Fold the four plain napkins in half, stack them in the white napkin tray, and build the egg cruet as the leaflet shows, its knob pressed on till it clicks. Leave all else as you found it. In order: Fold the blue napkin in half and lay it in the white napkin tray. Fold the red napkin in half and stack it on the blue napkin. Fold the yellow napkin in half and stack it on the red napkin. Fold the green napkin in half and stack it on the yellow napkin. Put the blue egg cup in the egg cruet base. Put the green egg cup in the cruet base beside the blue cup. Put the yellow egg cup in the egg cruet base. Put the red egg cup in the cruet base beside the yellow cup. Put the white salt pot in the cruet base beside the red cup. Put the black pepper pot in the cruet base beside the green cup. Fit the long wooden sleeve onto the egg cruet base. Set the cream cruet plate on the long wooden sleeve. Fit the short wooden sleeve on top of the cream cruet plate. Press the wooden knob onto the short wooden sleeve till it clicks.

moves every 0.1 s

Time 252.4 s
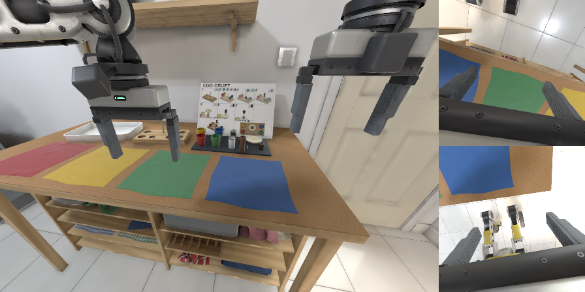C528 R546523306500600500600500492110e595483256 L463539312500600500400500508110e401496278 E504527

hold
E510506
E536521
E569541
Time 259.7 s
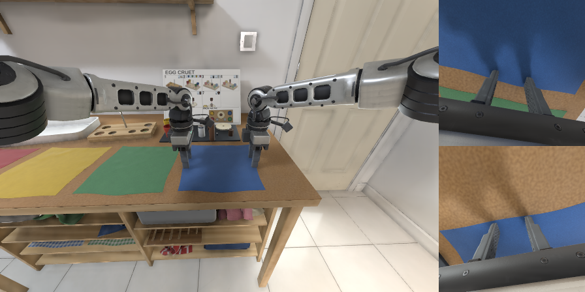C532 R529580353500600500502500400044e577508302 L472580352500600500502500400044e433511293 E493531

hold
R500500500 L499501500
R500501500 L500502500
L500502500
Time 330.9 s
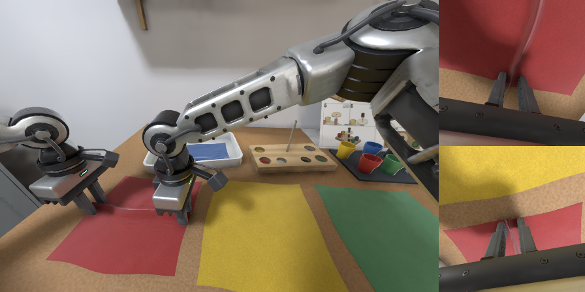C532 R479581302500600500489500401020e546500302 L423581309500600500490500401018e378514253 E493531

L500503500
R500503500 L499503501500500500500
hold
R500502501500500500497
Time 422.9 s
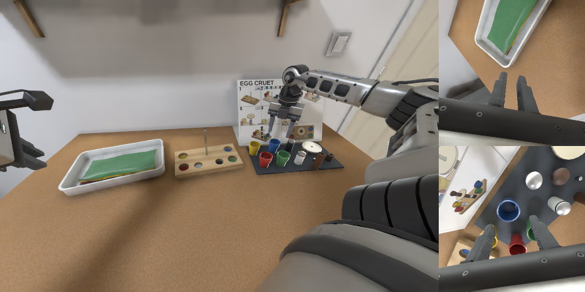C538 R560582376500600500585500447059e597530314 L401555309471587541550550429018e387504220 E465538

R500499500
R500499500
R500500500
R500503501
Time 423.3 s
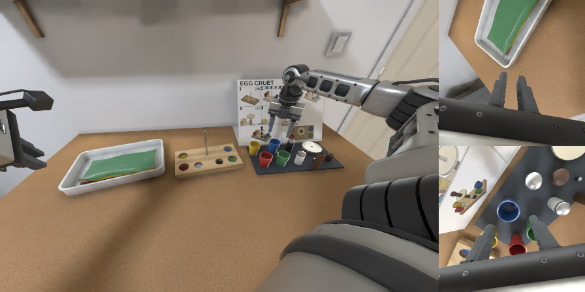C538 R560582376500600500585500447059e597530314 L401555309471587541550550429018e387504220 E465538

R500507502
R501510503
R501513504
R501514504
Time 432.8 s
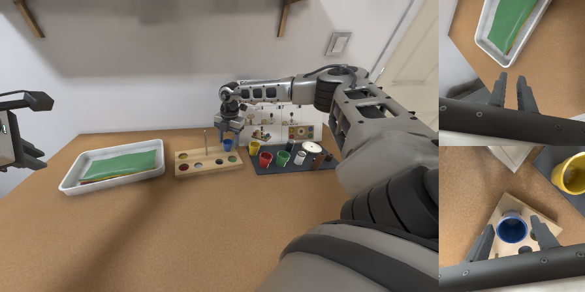C538 R509595376500600500585500447061e565525334 L401556309471587541550550429018e387504220 E465538

R500486500
R500484500
R500484500
R500487500
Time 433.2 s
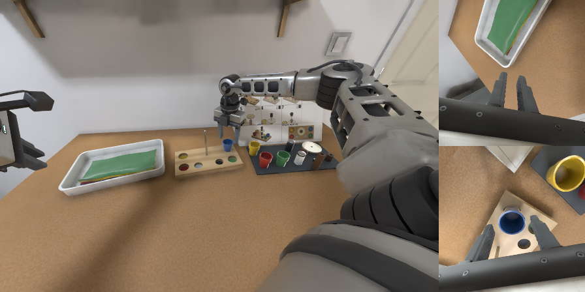C538 R509589376500600500585500447061e566523333 L401556309471587541550550429018e387505221 E465538

R500490500
R500494500
hold
hold
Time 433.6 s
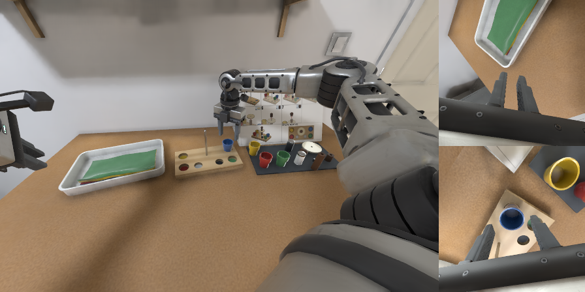C538 R509586376500600500585500447061e566522333 L401556309471587541550550429018e387505221 E465538

R509500496
R519500493
R527499490
R530499489
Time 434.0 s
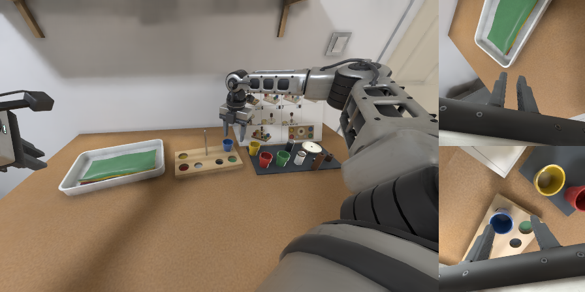C538 R514586374500600500585500447061e573523330 L401556309471587541550550429018e387505221 E465538

R532499487
R535499487
R535499487
R536500487
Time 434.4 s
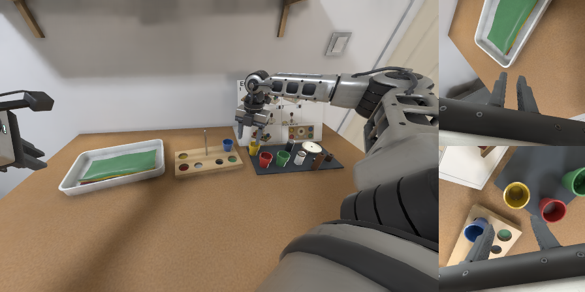C538 R530585368500600500585500447061e587527323 L401556309471587541550550429018e387505221 E465538

R536501487
R536502488
R536503489
R536503489500500500500
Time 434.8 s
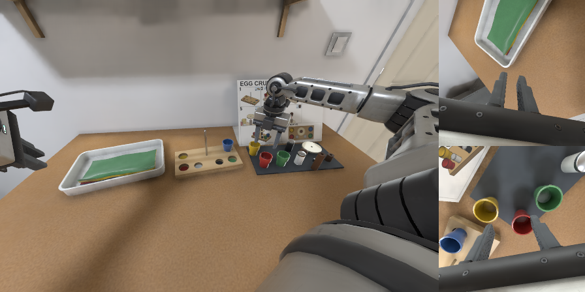C538 R546586362500600500585500447061e598532313 L401556309471587541550550429018e387505221 E465538

R534503490
R531503490
R527503491
R523502493e510513482
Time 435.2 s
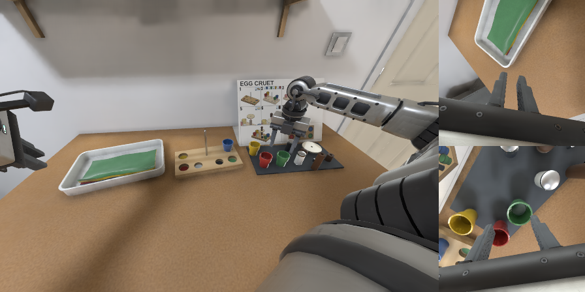C538 R558587359500600500585501447061e606537303 L401556309471587541550550429018e387505221 E465538

R514501496e505508491
hold
hold
hold
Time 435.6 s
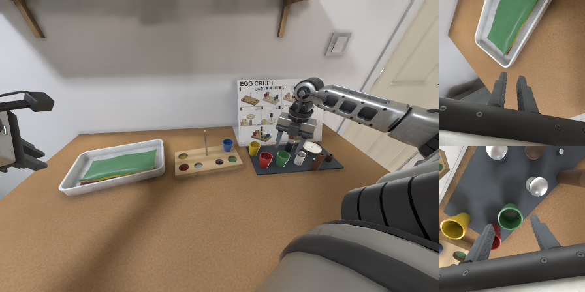C538 R563588357500600500585500447061e607539301 L401556309471587541550550429018e387505221 E465538

R500504501
R500508501
R499512501
R499515501
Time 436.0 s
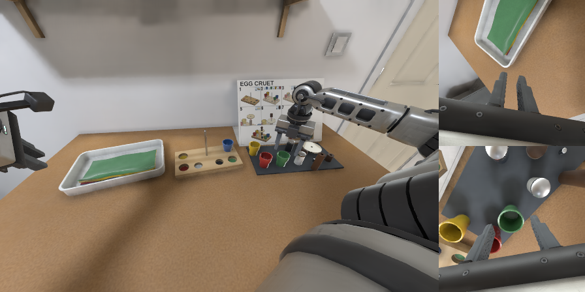C538 R563590357500600500585500447061e607539301 L401556309471587541550550429018e387505221 E465538

R500517500
R500517500
R500513500
R500509500
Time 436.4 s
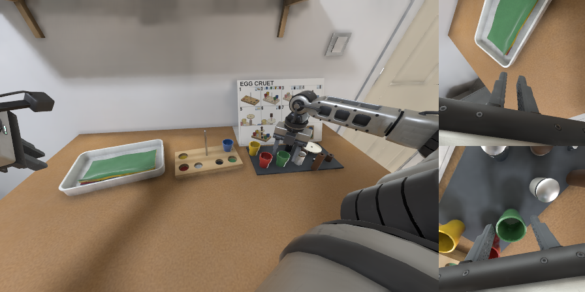C538 R562597357500600500585500447061e607538301 L401556309471587541550550429018e387505221 E465538

R500505500
hold
hold
hold
R500500500500500500497
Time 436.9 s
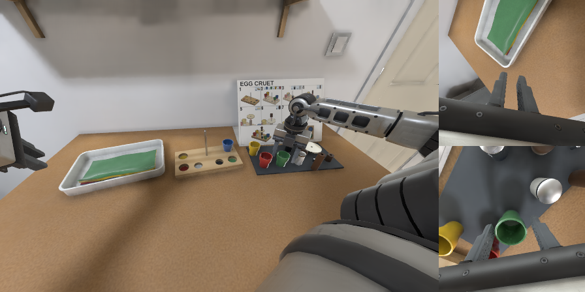C538 R562599358500600500585500447061e607538301 L401556309471587541550550429018e387505221 E465538

hold
R500500500500500500497
hold
R500500500500500500497
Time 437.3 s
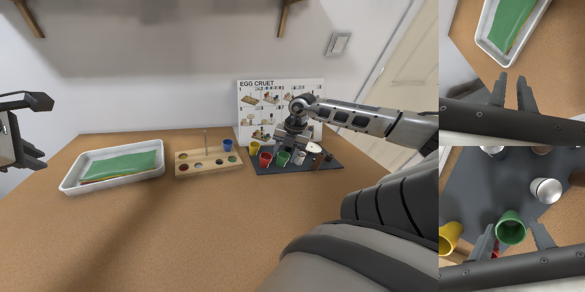C538 R562599358500600500585500447055e607538301 L401556309471587541550550429018e387505221 E465538

hold
R500500500500500500497
hold
R500500500500500500497
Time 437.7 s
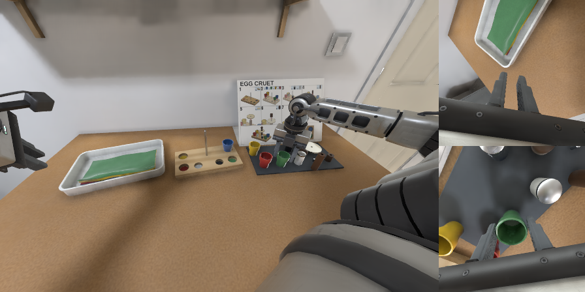C538 R562599358500600500585500447049e607538301 L401556309471587541550550429018e387505221 E465538

hold
R500500500500500500497
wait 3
R500492500
R500484500
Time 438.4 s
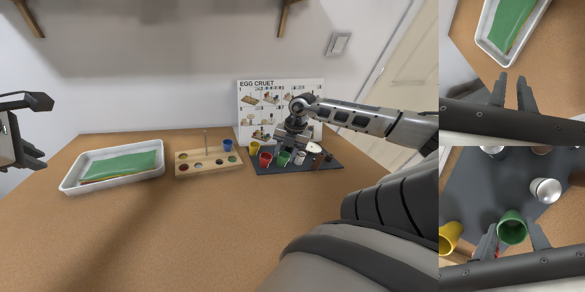C538 R562598357500600500585500447046e607538301 L401556309471587541550550429018e387505220 E465538

R500477500
R499475500
R497474500
R493476501
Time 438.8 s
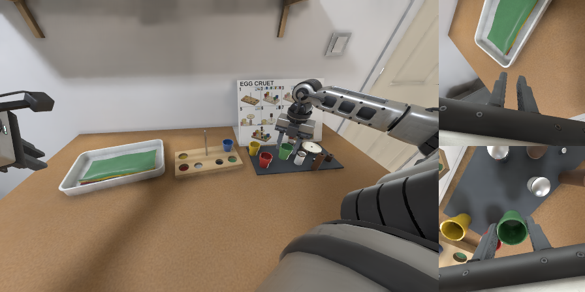C538 R562587357500600500585500447046e607538301 L401556309471587541550550429018e387505221 E465538

R487480502
R480485503
R475490503
R472494503
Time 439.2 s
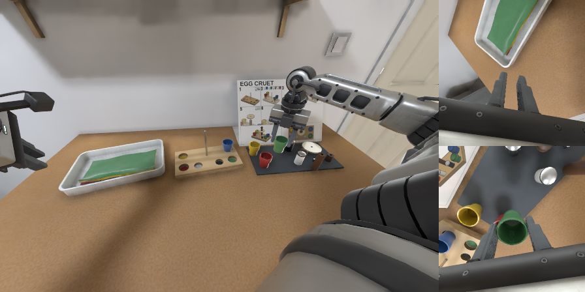C538 R554580359500600500585500447046e603535307 L401556309471587541550550429018e387505221 E465538

R471498503
R471499503
R470500502
R470500501
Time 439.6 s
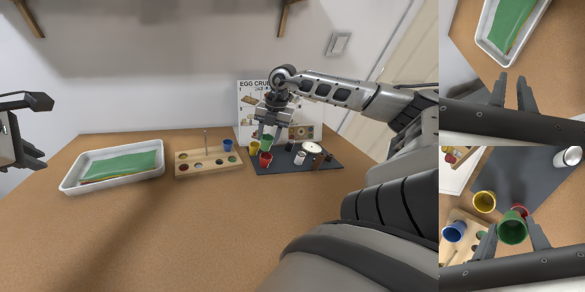C538 R542580360500600500585500447046e597531314 L401556309471587541550550429018e387505221 E465538

R470501502
R470501502e482488515
R471503501
R472504501
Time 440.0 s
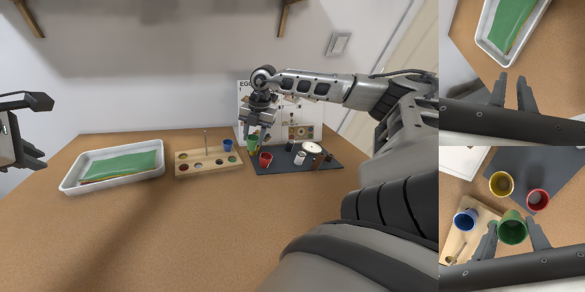C538 R529580360500600500585500447046e589526321 L401556309471587541550550429018e387505221 E465538

R472508499
R473510499
R476512499
R480513499
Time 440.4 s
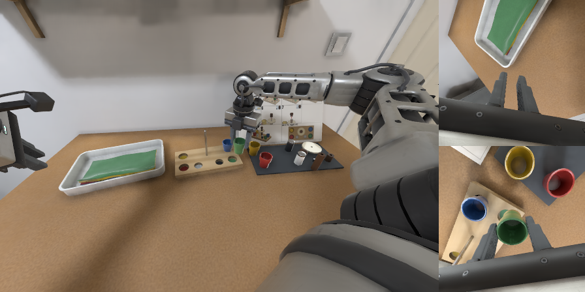C538 R517585360500600500585500447046e581525326 L401556309471587541550550429018e387505221 E465538

R485514499
R490513499
R495508499
hold
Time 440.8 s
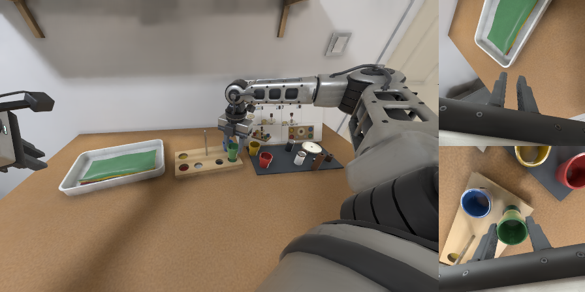C538 R513590360500600500585500447046e577525329 L401556309471587541550550429018e387505221 E465538

R500500500
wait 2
R500502500
R500504501
R500505501
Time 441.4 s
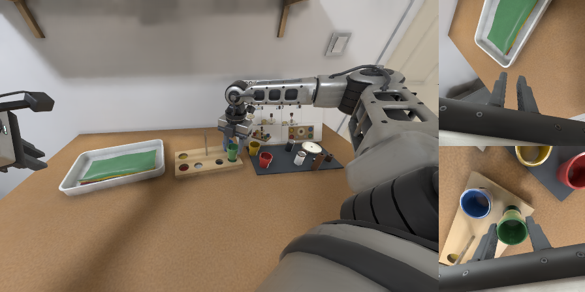C538 R513591360500600500585500447046e577525329 L401556309471587541550550429018e387505221 E465538

R500505500
R501504500
R501504500
R500505500
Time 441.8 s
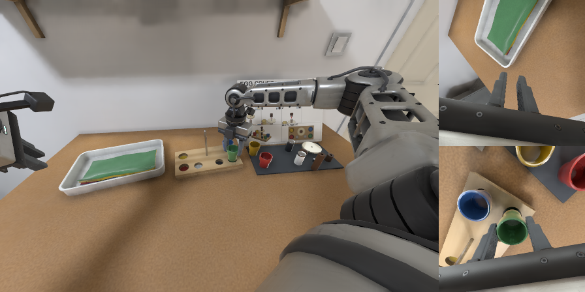C538 R513593360500600500585500447046e577526329 L401556309471587541550550429018e387505221 E465538

R500505500
R500505500
R500505500
R500505500
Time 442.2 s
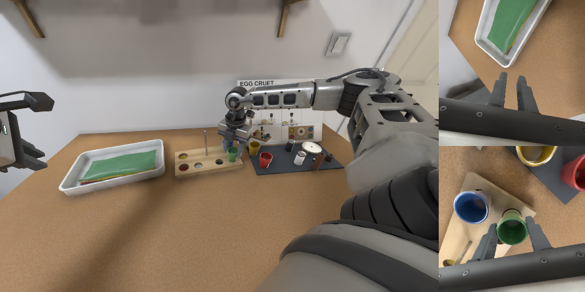C538 R513595360500600500585500447046e577527329 L401556309471587541550550429018e387505221 E465538

R500504500
R500504500
R500504500e499497500
R500503500
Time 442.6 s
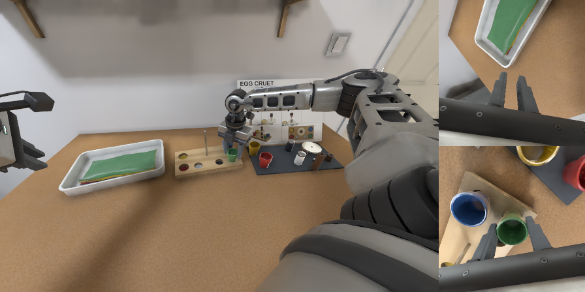C538 R513596360500600500585500447046e576526329 L401556309471587541550550429018e387505221 E465538

hold
R500500500
hold
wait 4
R500500500500500500515
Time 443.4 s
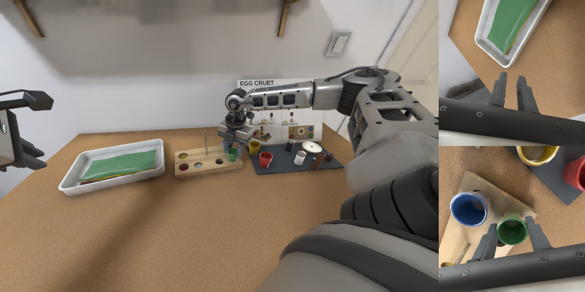C538 R513596360500600500585500447046e576526329 L401555309471587541550550429018e387504220 E465538

hold
hold
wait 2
R500498500
R500494500
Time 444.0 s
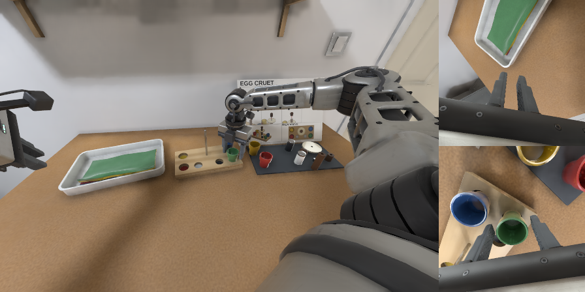C538 R513596360500600500585500447061e576526329 L401555309471587541550550429018e387504220 E465538

R500489500
R500486500
R500484500
R500484500
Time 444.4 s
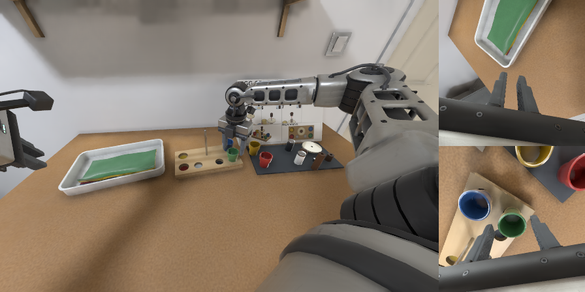C538 R513591360500600500585500447061e577524329 L401555309471587541550550429018e387504220 E465538

R500486500
R500490500
R500494500
hold
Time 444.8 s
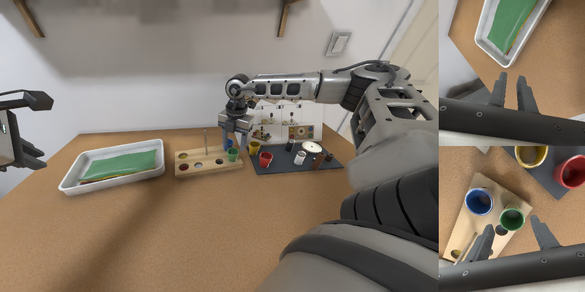C538 R513586360500600500585500447061e577523328 L401555309471587541550550429018e387504220 E465538

hold
hold
R510500506
R520499512
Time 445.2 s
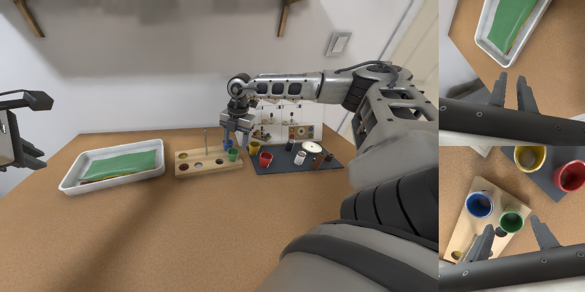C538 R516586362500600500585500447061e578524328 L401555309471587541550550429018e387504221 E465538

R528499517
R531499519
R533501520
R533503519500499500500
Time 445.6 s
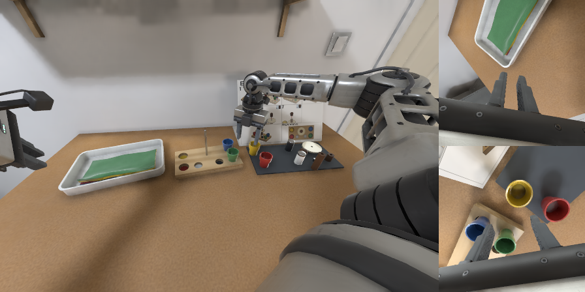C538 R527585369500600500585500447061e584526325 L401555309471587541550550429018e387504220 E465538

R529505516
R524505513
R514502508
hold
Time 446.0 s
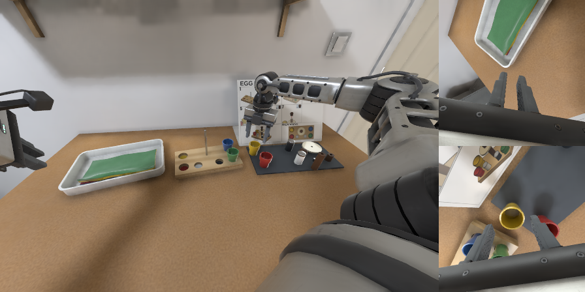C538 R537587374499600500585500447061e588528322 L401555309471587541550550429018e387504220 E465538

R500500500
hold
R500501500
R500504500
R501507500
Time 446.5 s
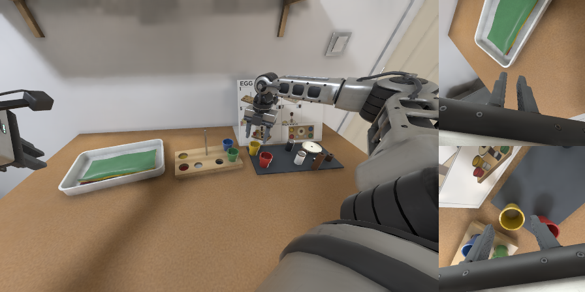C538 R537588374500600500585500447061e588528322 L401555309471587541550550429018e387504221 E465538

R501512500
R501516500
R500517500e498499501
R500516500
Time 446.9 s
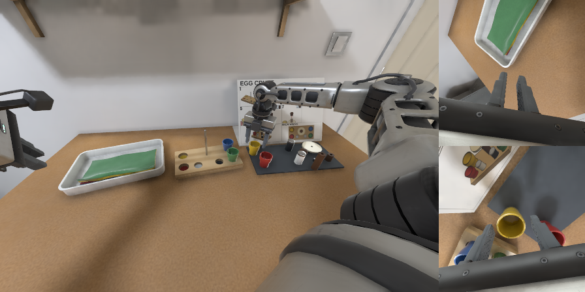C538 R537595374500600500585500447061e587528323 L401555309471587541550550429018e387504220 E465538

R500512501
R500510500 L500500500
R500506500
hold
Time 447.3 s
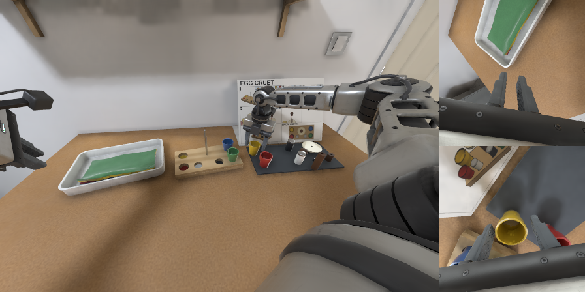C538 R538598374500600500585500447061e587529323 L401555309471587541550550429018e387504220 E465538

hold
hold
R500499500500500500497
hold
R500500500500500500497
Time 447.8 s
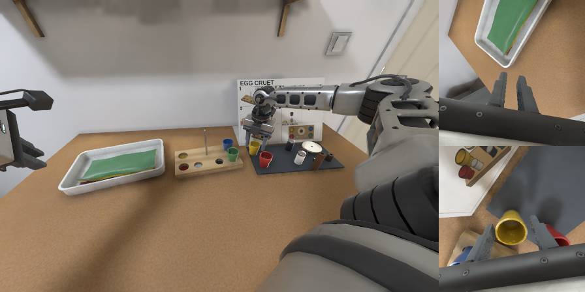C538 R538598374500600500585500447058e587529323 L401555309471587541550550429018e387504220 E465538

hold
R500500500500500500497
hold
R500500500500500500497
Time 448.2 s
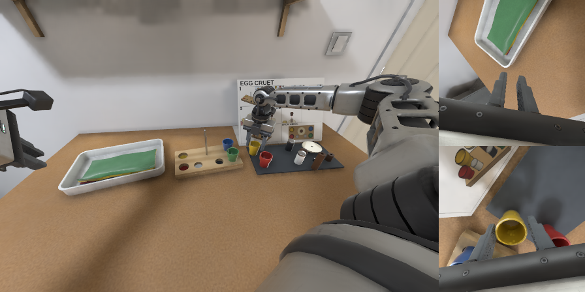C538 R538598374500600500585500447052e587529323 L401555309471587541550550429018e387504220 E465538

hold
R500500500500500500497
hold
R500500500500500500497
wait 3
R500492500
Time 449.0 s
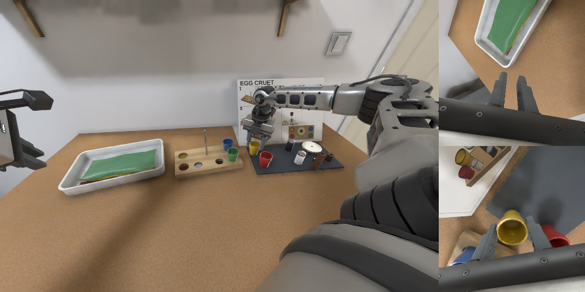C538 R538598374500600500585500447047e587529323 L401555309471587541550550429018e387504220 E465538

R500484500
R500477500
R499474499
R497473499
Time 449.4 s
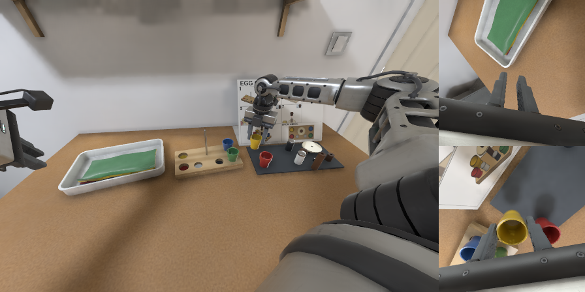C538 R537589374500600500585500447047e588527322 L401555309471587541550550429018e387504220 E465538

R494475497
R488479494
R482484492
R478488490
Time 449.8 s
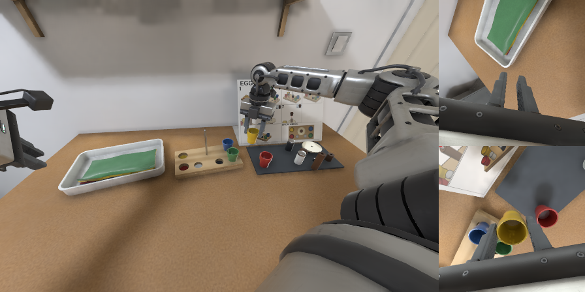C538 R531579371500600500585500447047e586525323 L401555309471587541550550429018e387504220 E465538

R475491488
R474493486
R473495485e488491506
R474497484
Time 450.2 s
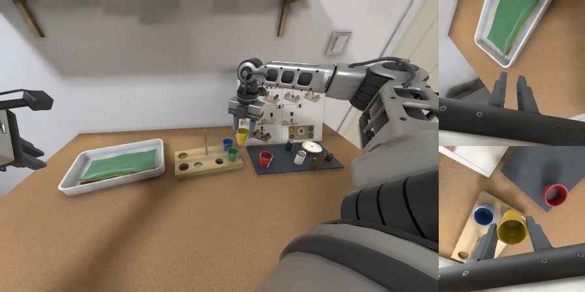C538 R520577365500600500585500447047e582522326 L401555309471587541550550429018e387504220 E465538

R475498484
R474499483
R474500483
R474500483
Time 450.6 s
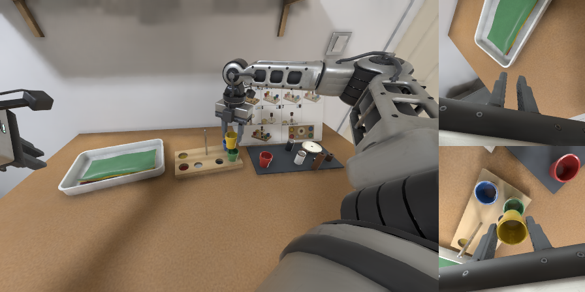C538 R511576359500600500585500447047e576520328 L401555309471587541550550429018e387504220 E465538

R474500483
R474500484
R474500485
R473501488e480493506
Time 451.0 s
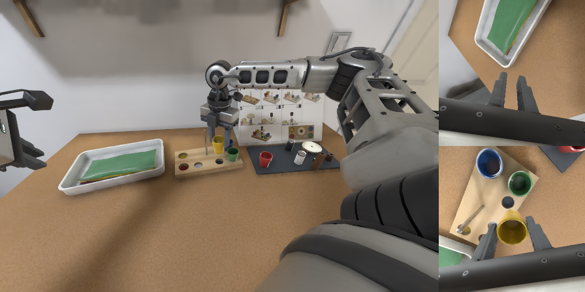C538 R499576352500600500585500447047e569518331 L401555309471587541550550429018e387504220 E465538

R472501491e476492506
R472502494
R471503496
R470503498
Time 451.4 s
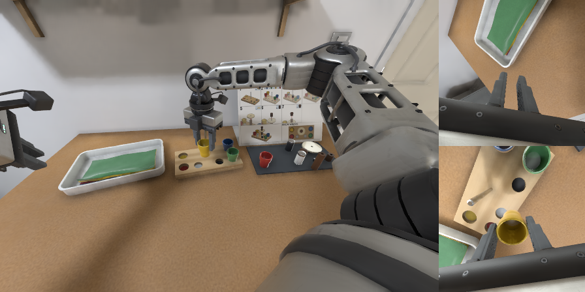C538 R487578349500600500585500447047e558516334 L401555309471587541550550429018e387504220 E465538

R470503500
R471504503
R473505507
R476505512
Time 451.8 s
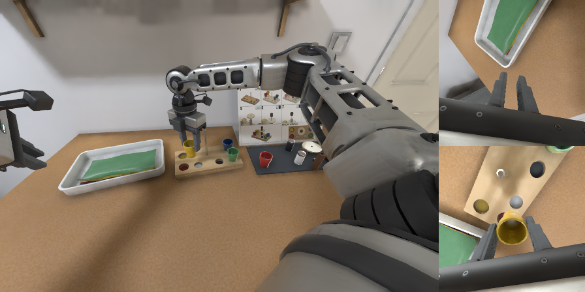C538 R474580351500600500585500447047e545517336 L401555309471587541550550429018e387504220 E465538

R478506516
R480508519
R482510520
R485512519
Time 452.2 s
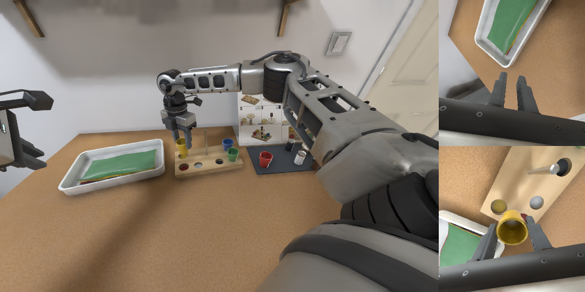C538 R465583359500600500585500447047e534520336 L401555309471587541550550429018e387504220 E465538

R487513517
R491514513
R495513510
R498508506
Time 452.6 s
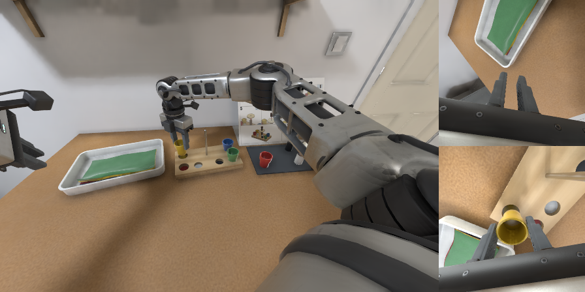C538 R462589364500600500585500447047e528524335 L401555309471587541550550429018e387504220 E465538

hold
hold
hold
R500501500
R500503500
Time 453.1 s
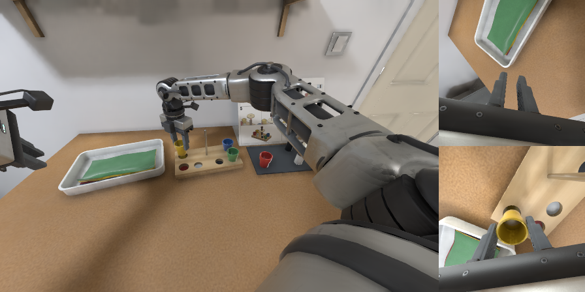C538 R462590364500600500585500447047e527525335 L401555309471587541550550429018e387504220 E465538

R500504500
R500505500
R500505500
R500505500
